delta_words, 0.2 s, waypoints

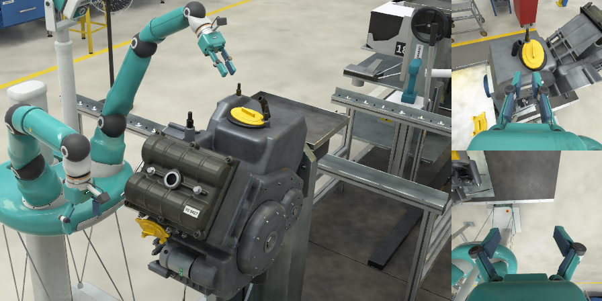R -351 966 1354, 0 100 0, -57 0 -82, 96. L 30 682 1797, 48 59 -66, -81 0 -59, 20. Camera 2133, 2 47 88, 100 -4 0

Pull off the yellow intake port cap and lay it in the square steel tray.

R right 0 L right 13 down 9 near 47 tipnear 1 cw 1
